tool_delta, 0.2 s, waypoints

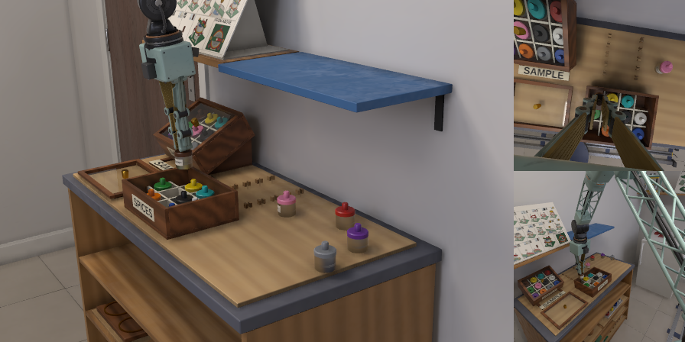R -199 496 1691, 10 99 5, 54 -1 -84, 12. Base. Camera 1480, -1 33 95, 100 4 0

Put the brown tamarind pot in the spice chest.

R500492505502499500488 B500500500
